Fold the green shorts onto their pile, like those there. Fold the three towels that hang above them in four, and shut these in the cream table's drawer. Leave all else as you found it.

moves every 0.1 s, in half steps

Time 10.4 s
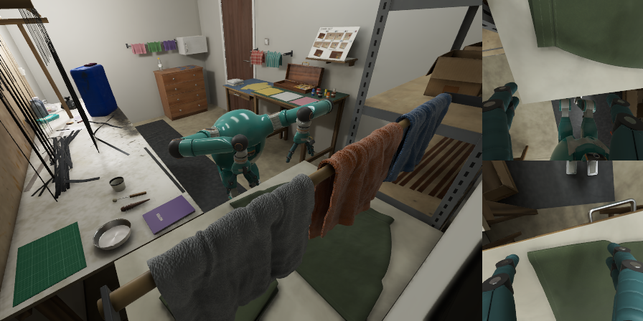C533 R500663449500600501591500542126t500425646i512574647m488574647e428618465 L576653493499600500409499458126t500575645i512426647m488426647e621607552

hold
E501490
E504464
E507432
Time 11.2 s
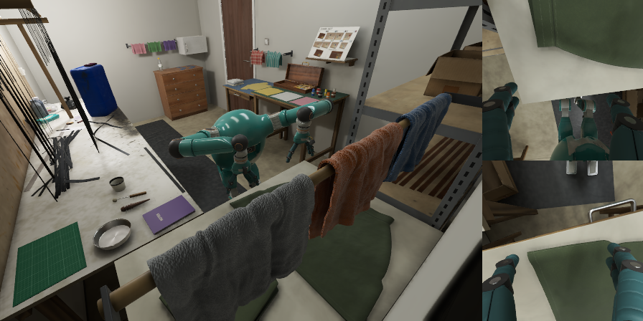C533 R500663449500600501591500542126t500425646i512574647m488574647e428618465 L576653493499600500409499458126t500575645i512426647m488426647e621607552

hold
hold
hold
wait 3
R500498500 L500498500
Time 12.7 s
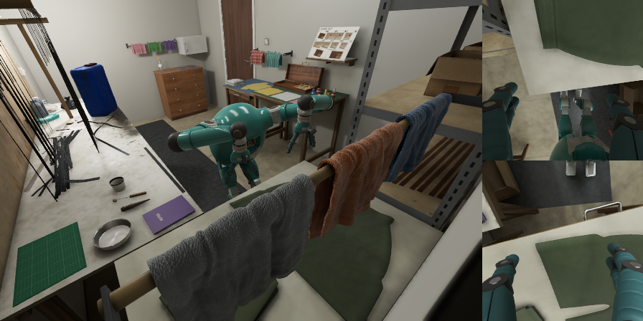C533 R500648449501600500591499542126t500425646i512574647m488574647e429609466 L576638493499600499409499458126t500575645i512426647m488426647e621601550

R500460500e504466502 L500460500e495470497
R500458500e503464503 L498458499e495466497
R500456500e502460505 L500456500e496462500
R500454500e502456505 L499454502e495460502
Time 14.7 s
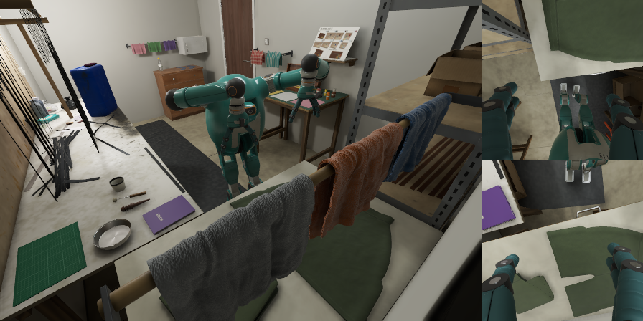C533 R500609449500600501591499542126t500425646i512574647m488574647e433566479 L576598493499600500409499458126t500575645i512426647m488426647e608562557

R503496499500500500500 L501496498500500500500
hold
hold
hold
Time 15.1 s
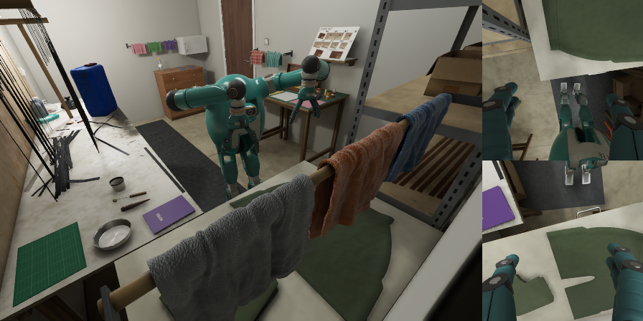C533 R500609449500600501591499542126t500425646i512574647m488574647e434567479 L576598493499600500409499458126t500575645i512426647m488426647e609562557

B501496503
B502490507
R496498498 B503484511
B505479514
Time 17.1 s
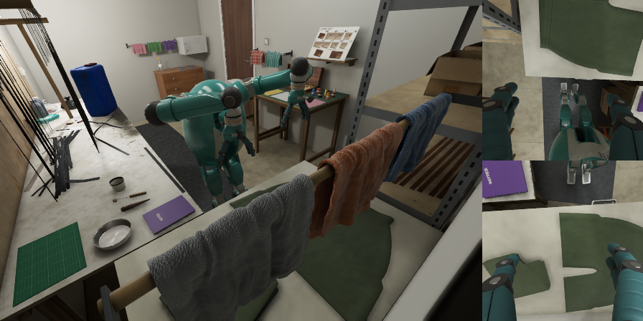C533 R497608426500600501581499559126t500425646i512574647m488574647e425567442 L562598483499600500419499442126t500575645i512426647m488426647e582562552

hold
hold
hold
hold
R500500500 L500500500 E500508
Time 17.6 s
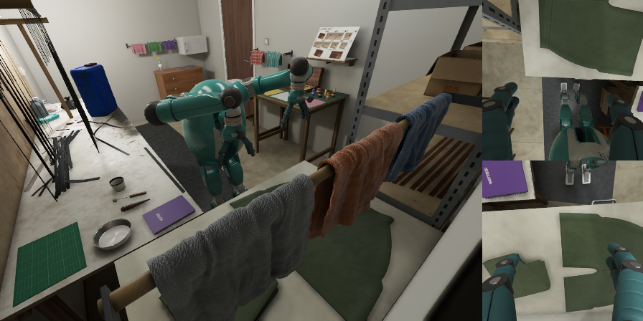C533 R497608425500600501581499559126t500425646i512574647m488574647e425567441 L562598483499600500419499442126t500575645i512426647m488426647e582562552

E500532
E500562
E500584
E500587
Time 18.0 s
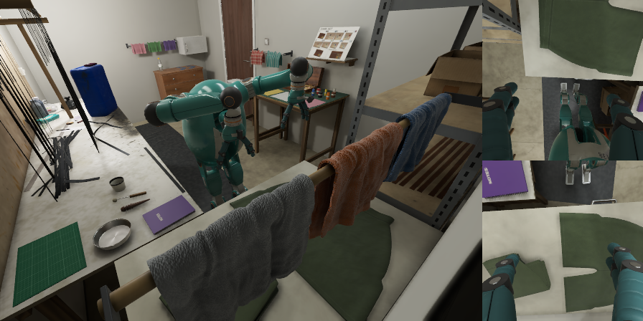C533 R497609425500600501581499559126t500425646i512574647m488574647e425567441 L562598483499600500419499441126t500575645i512426647m488426647e582562552

E500566
hold
hold
hold
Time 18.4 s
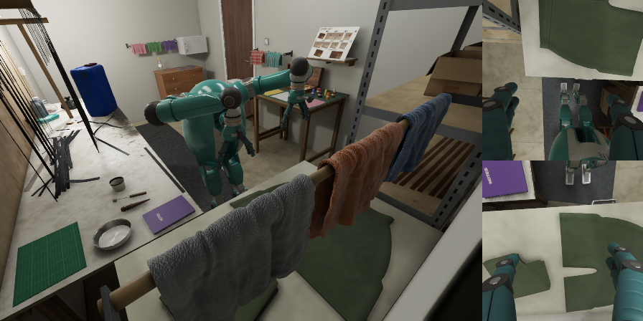C533 R497609425500600501581499559126t500425646i512574647m488574647e425567441 L562598483499600500419499442126t500575645i512426647m488426647e582562552

hold
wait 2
Rt500501500i500499500m500499500 Lt500499500i500501500m500501500
R500504500t500503501i500498501m500498501 L503504500t500497501i500503501m500503501
R499508502t500510503i500493502m500493502 L504510498t500490504i500508503m500508503e501494506
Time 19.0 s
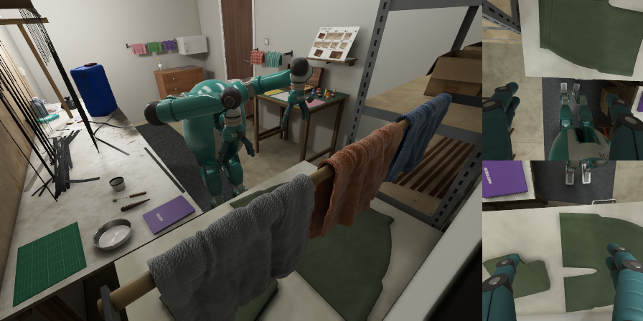C533 R497609425500600501581499559126t500427646i512572647m488572647e425567441 L562599483499600500419499442126t500573646i512428647m488428647e582562552

R499516504t500504500i500498500m500498500 L507518497t500496500i500502500m500502500e501490508
R499522504t500507502i500494502m500494502 L510526497t500493502i500506502m500506502e501490508
R498532506t500498498i500501499m500501499 L516536495t500503497i500499498m500499498e505504506
R500538507t500501499i500498499m500498499 L521544495t500500498i500501498m500501498e508516503
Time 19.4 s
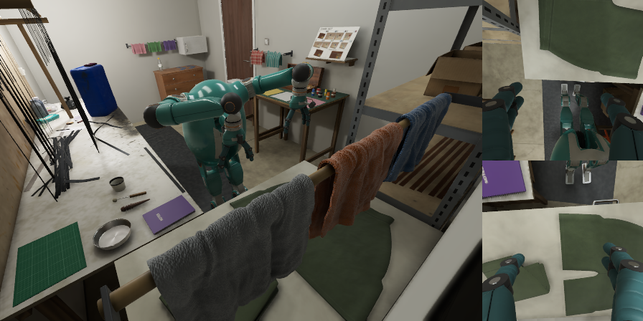C533 R496615427500600501581499559119t500432647i512568648m488568648e424569441 L565605482499600500419499442119t500568647i512432648m488432648e582561553

R500542507t500500498 L522550494t500500498i500501498m500501498
R500540507t500503499i500495499m500495499 L522548494t500496499i500503499m500503499
R499544509t500503499i500497499m500497499 L520550492t500496500i500505500m500505500
R499544509t500503500i500496500m500496500 L520550492t500496500i500505500m500505500
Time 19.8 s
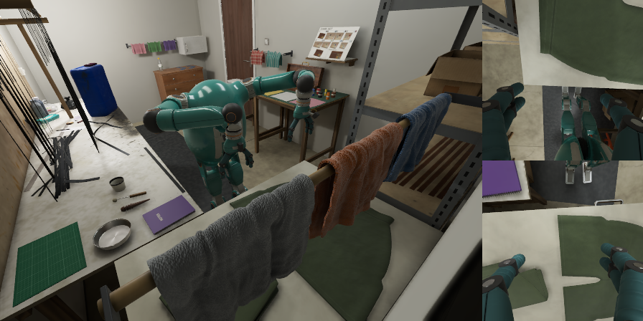C533 R496624428500600501581499559111t500435645i512564647m488564647e423573440 L570616480499600500419499441112t500565645i512436647m488436647e584567554

R499542509t500503500i500496500m500496500 L520550493t500497500i500505500m500505500
R500542507t500506500i500496500m500495500 L522550494t500493500i500505500m500505500
R500542507t500504500i500496500 L522550494i500505500m500505500
R499544509t500506500i500496500m500496500 L522550494t500495500i500505500m500505500
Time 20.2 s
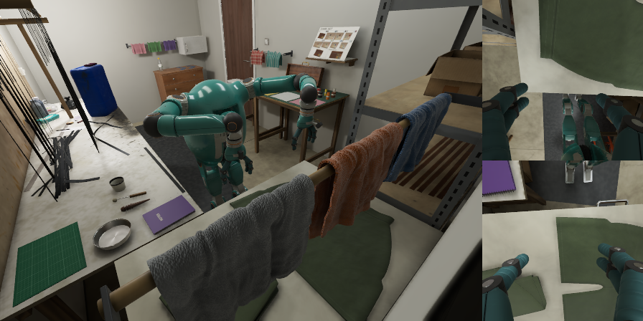C533 R496633430500600501581499559101t500441646i512559647m488559647e422577439 L574627479499600500419499441099t500558646i512442646m488442646e585572553

R499544509t500506500i500496500m500496500 L520550492501500498500t500498500i500505500m500505500
R499542509i500496500m500495500 L520550492t500496500i500505500m500505500
R500542507498500499500t500506500i500496500m500496500 L520550493t500494500i500505500m500505500
R500542507i500492500m500495500 L522550494i500505500m500505500
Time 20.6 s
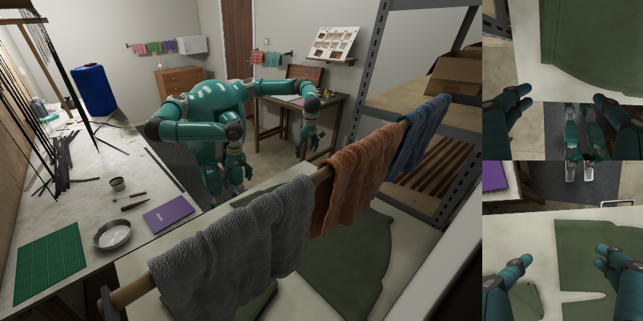C533 R496643432500600500581499559090t500447646i512555647m488554647e421581439 L579638477499600500419500441089t500553646i512448646m488448646e586578552

R499542509t500506500i500495500m500495500 L522550494t500496500i500506500m500506500
R499542509t500503500i500495500m500495500 L520548492t500495500i500505500m500506500
R499544509t500506500i500495500m500495500 L520548493t500494500i500505500m500505500
R499544509t500503500m500495500 L521550491i500505500m500505500
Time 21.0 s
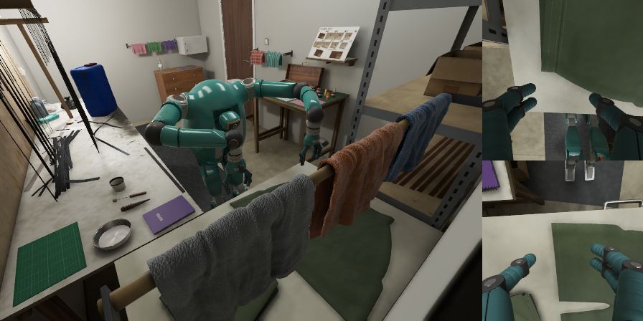C533 R495652434501600500581499559079t500452646i512548647m488548647e421586439 L583648476499600500419500441077t500547646i512454646m488454646e585583550

R500544507499500502500t500506500i500495500m500495500 L522552494t500499500i500505500m500505500
R500542507t500504500i500495500m500495500 L520550492t500496500i500505500m500505500
R499542509t500506500i500495500m500495500 L522548494t500498500i500505500m500505500
R499542509t500507500i500495500m500495500 L520548493t500494500i500505500m500505500
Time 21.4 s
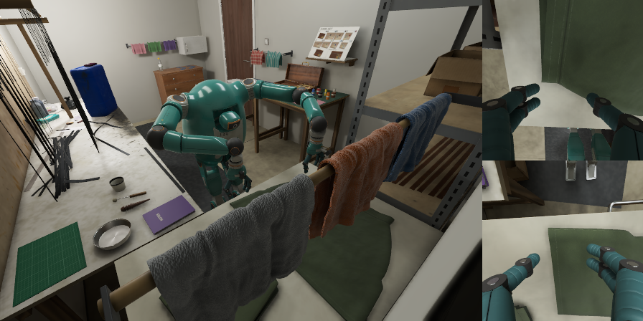C533 R495661436500600500581500559067t500458646i512543647m488543647e421590439 L588659474499600500419500441068t500544646i512459646m488459646e584589548

R500542507t500504500i500495500m500495500 L519548494i500505500m500505500
R500540507t500504500i500495500m500495500 L519546494t500495500i500505500m500505500
R500534507t500505500i500495500m500495500 L519540494t500495500i500505500m500505500
R498528506i500495500m500495500 L514532495t500495500i500505500m500505500
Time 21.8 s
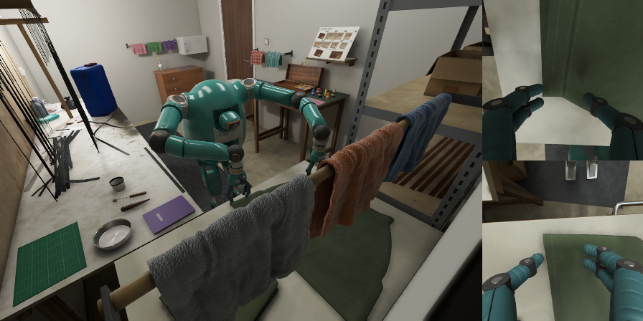C533 R495669437500600500581500559056t500464646i512537647m488537647e422595439 L592669473499600500419499441057t500539646i512465646m488465646e582595546

R499518504t500505500i500495500m500495500 L508522496t500495500i500505500m500505500
R500510503i500495500m500495500 L506512499t500495500i500504500
Rt500503500i500498500m500498500 L503506500t500497500i500502500m500502500
R500502500t500510498i500493499m500493499 Lt500490498i500507499m500507499
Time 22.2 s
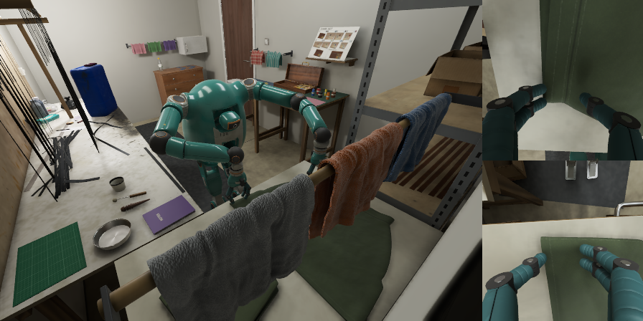C533 R495671438500600500581500559048t500468646i512533647m488533647e422596439 L593671472499600500419500441048t500533646i512469646m488469646e581597545

Rt500501500i500498500m500498500 Lt500498500i500501500m500501500
Rm500498500 Lt500494499i500505500m500505500
R500502500 L500502500t500503501i500498501m500498501
R500508500 L500508500
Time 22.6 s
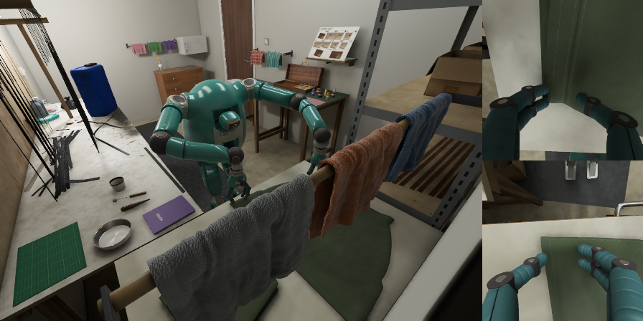C533 R495672438500600500581500559044t500469646i512530647m488530647e422597439 L593672472500600500419500441041t500530645i512472647m488472647e581597545

R500514500 L498514499m500497500
R500518500 L498518496t500501500
R500518500 L498516496
L498510499
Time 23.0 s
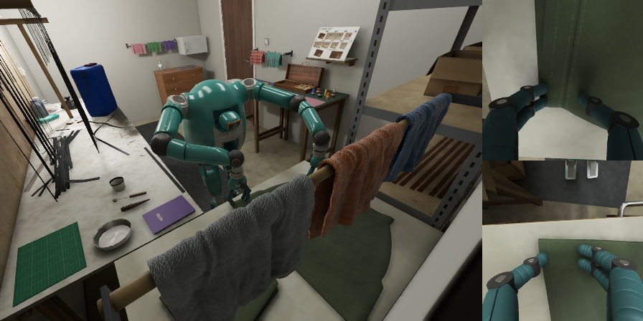C533 R495675438500600500581500559044t500469646i512531647m488530647e422598440 L593675472500600500419500441045t500531646i512470647m488469647e580599544

L498504499
hold
R498500499
L500500500
hold
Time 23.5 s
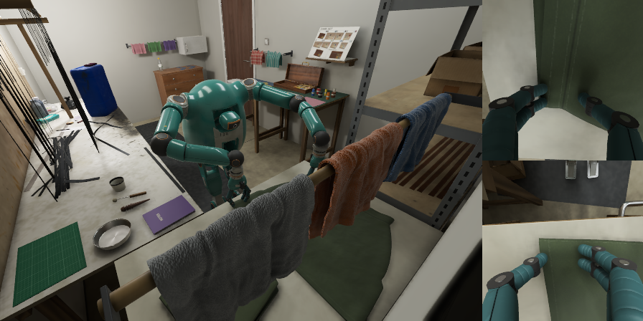C533 R495675438500600500581500559044t500469646i512531647m488530647e422599440 L593675472500600500419500441045t500531645i512470647m488469647e580599543

hold
R500506500 L500504500
R500510500 L500508500
L500508500
hold
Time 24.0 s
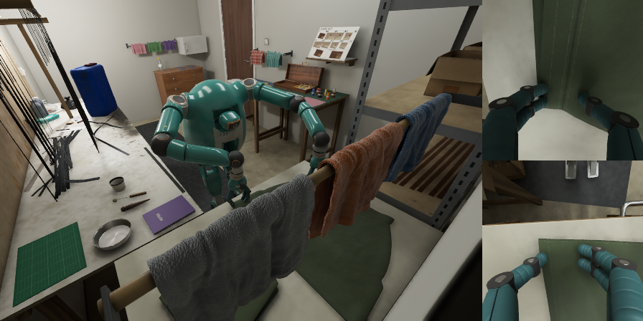C533 R495676438500600500581500559044t500469646i512530647m488530646e422599440 L593676472500600500419500441045t500531645i512470647m488469646e580600543

hold
R500504500t500499500 L500504500
R500506500t500501500 L500506500i500501500
Rt500506499i500496500m500496500 Lt500494499i500505499m500504500
Rt500511498i500492499m500493499 Lt500488497i500509498m500508498
Rt500514496i500489498m500490498 Lt500484496i500513497m500512498
Rt500513496i500488497m500489497 Lt500484495i500513497m500512497
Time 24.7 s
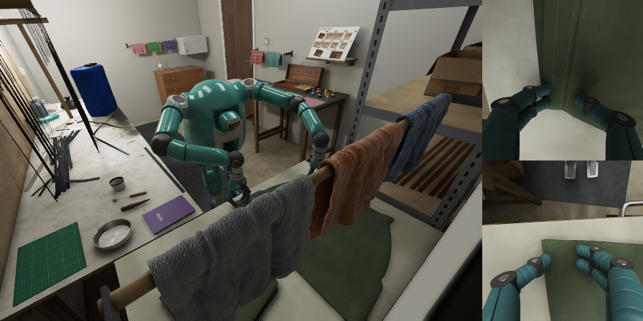C533 R495676438500600500581500559031t500478644i512526646m488526646e423599440 L592677472500600500419500441031t500524644i512477645m488476645e579600543

R500504500t500507498i500491498m500492498 L500502500500500500500t500489497i500509499m500508499
Rt500502501i500495500m500496500 L498500499t500495500
R503500502t500498502i500499501m500499501 L498500496t500501502i500501501m500501501
L498500496t500503502
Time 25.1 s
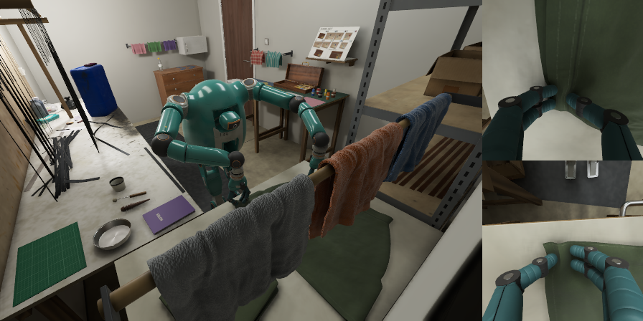C533 R496677438500600500581500559018t500484643i512518645m488519645e423599440 L592677472500600500419500441014t500514642i512484644m488483644e579600543

R503502502m500500501 L495500496t500504502i500498501m500499501
R505502504t500500501i500499501m500499501 L495502496t500505502i500497502m500498502
R505502504t500504500i500497500m500497500 L495502496t500505502i500496502m500498502
R505502504t500507498i500495499m500494499 L495502496t500502502i500499502m500500502
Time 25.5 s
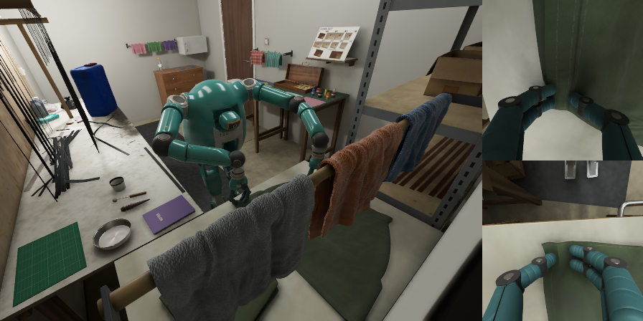C533 R496676438500600500581500559018t500483644i512517645m488517645e424599440 L591677471500600500419500441020t500518644i512482646m488481646e579600542

R505504504t500514495i500489497m500489497 L495504496t500496499i500503499m500503499
R506504505t500515494i500488496m500488496 L495504496t500488496i500509497m500509497
R505502504t500513495i500488496m500490497 L495504496t500480491i500516494m500516494
R505500504i500492498m500492498 L496502495t500481491i500516494m500515494
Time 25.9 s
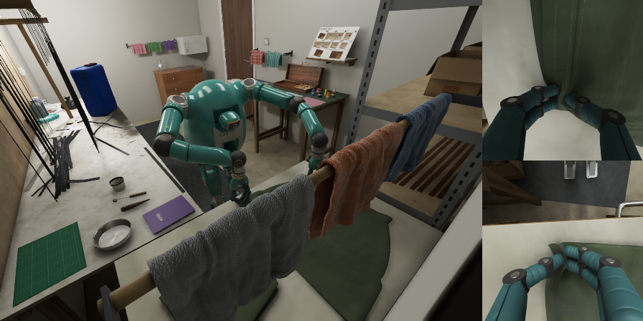C533 R497677439500600500581500559000t500494640i512509643m488510643e425600440 L590677470500600500419500441004t500509641i512488644m488487644e579600542

R505500504t500507498i500493498m500493498 L496500495t500486493i500513495m500513495
Rt500509496i500492497m500491497 L495500496t500489495i500510497m500510497
R503502502t500512495i500489496m500489496 L495500496t500489495
R503502502t500513493m500488495 Lt500488495i500510497m500510497
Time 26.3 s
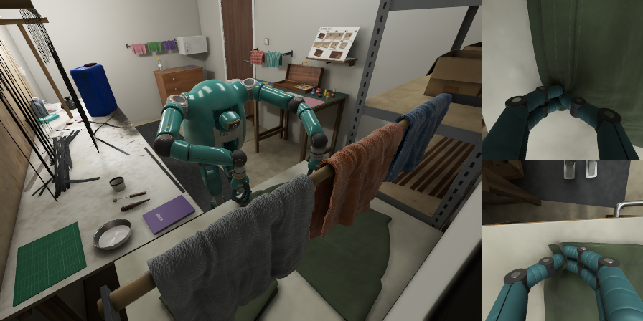C533 R498677440500600500581500559000t500494641i512509644m488509644e425600440 L589677469500600500419500441000t500505640i512492643m488491643e578600541

R503502502t500514493i500488495m500487495 L497502498t500487494i500511496m500511496
R503502502t500515493i500487495e504494501 Li500512495m500512495
L498502499t500486493m500513495
Rt500515492i500487494m500487494 Li500513495
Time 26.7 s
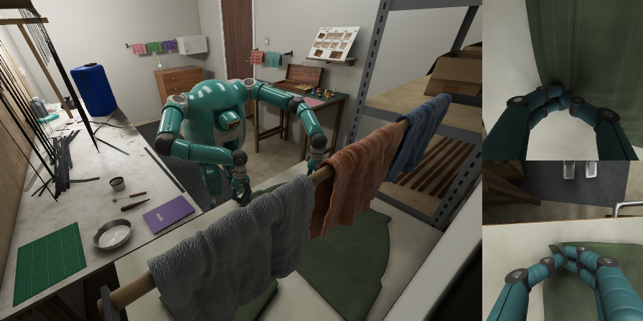C533 R499676440500600500581500559000t500494642i512508645m488508645e426599440 L589677469500600500419500441000t500505641i512493644m488491644e578600541

Rt500516492i500486494m500486494
Lt500486492i500513494m500514494
Lt500485492i500514494
Rt500516491i500485493
Rm500485493
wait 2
R500496500 L499496502
R499490502 L498488503
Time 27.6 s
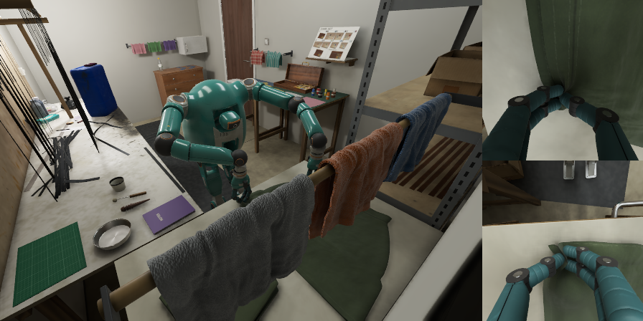C533 R498676440500600500581500559000t500494642i512508645m488508645e426599440 L589676469500600500419500441000t500505642i512493645m488491645e578600541

R496482505 L498480503m500515494
R495474506 L498474506
R494472505 L497472508t500484491
R495472504 L497474508i500514493
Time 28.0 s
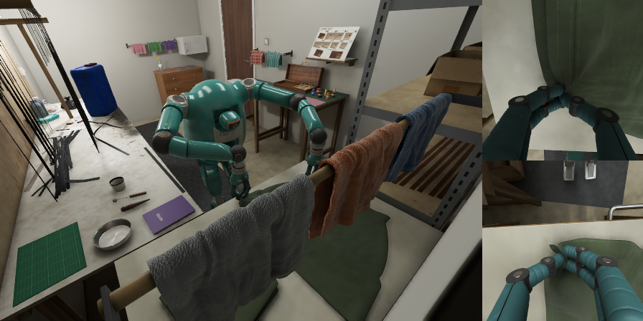C533 R497671441500600500581500559000t500494642i512508645m488508645e424596440 L588671471500600500419500441000t500505642i512493645m488492645e580597543

R496478505 L495478506
R496484502 L498484506
hold
R499498502 L500498500
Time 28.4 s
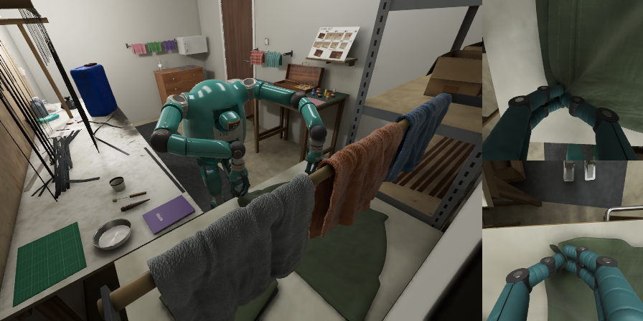C533 R497668442500600500581500559000t500494642i512508645m488508645e423594439 L588668471500600500419500441000t500505642i512493645m488492645e581595545

hold
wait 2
R498500503 L498500503
R495498506 L494500508502500501500
R491496513502498501500 L491498513
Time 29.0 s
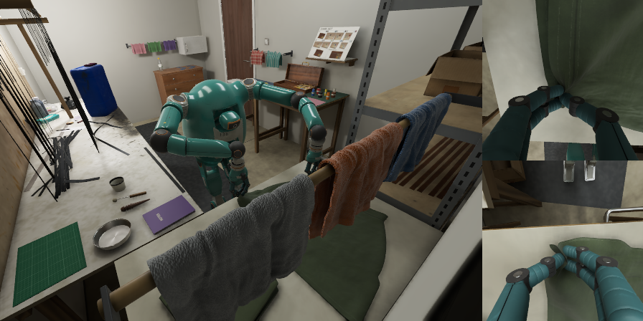C533 R496667443500600500581500559000t500494642i512508645m488508645e423594439 L587668472499600500419500441000t500505642i512493645m488492645e582595545

R486494519503498502500 L486498519503500502500
R481492526503498502500 L483496527503500502500
R478490531506496502500 L478494531505500504500
R476488532506496502500 L475492534505500504500
